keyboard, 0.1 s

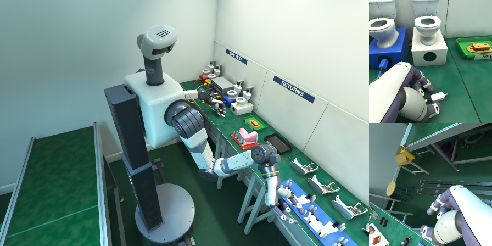R 359 643 303, 73 28 -62, -67 45 -58, 12, tips 15 28 124, 15 66 125, 6 43 74, -10 41 66, -22 39 59. L 271 879 1194, 32 82 -47, -83 0 -56, 11, tips 16 -28 124, 15 -65 125, 7 -43 74, -10 -40 66, -21 -39 60. Base. Camera 894, -1 63 78, 100 2 0

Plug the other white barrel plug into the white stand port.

L> x6 thumb 0 -2 0 index 0 2 0
